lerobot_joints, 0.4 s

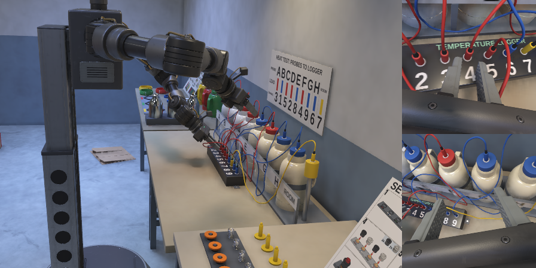R joints 88 60 -98 124 -38 -34 114, 577 -265 1108, 70 30 -65, 39 -92 0, 70. L joints 54 24 -106 94 7 -56 85, 559 59 849, 71 -25 -66, -33 -94 0, 22. Torso joints 858. Base. Camera 118 -1598 1460, 20 93 -31, 98 -20 5
{"right_j1.pos": 88.5, "right_j2.pos": 59.9, "right_j3.pos": -98.3, "right_j4.pos": 124.0, "right_j5.pos": -38.3, "right_j6.pos": -34.1, "right_j7.pos": 114.2, "right_grip.pos": 64, "left_j1.pos": 53.6, "left_j2.pos": 23.6, "left_j3.pos": -106.2, "left_j4.pos": 94.3, "left_j5.pos": 7.2, "left_j6.pos": -55.8, "left_j7.pos": 85.3, "left_grip.pos": 20, "t1.pos": 858.2, "forward.pos": 0.0, "left.pos": 0.0, "turn_left.pos": 0.0}

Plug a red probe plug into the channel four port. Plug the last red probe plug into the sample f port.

{"right_j1.pos": 88.5, "right_j2.pos": 59.9, "right_j3.pos": -98.4, "right_j4.pos": 124.0, "right_j5.pos": -38.3, "right_j6.pos": -34.0, "right_j7.pos": 114.2, "right_grip.pos": 64, "left_j1.pos": 48.7, "left_j2.pos": 28.1, "left_j3.pos": -99.8, "left_j4.pos": 104.2, "left_j5.pos": 11.2, "left_j6.pos": -61.6, "left_j7.pos": 74.6, "left_grip.pos": 20, "t1.pos": 857.7, "forward.pos": -0.1, "left.pos": 0.0, "turn_left.pos": 0.0}
